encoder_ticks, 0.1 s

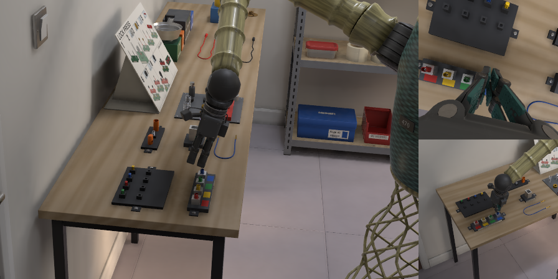R joints 123 48 41 122 81 61 -81, 668 -267 71, 23 -13 -97, -48 -88 0, 4. Torso joints 606. Base. Camera 1312 1313 962, -35 -83 -44, -93 37 5
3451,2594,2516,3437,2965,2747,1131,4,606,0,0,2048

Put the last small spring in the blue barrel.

3446,2593,2513,3436,2960,2743,1134,4,606,0,0,2048
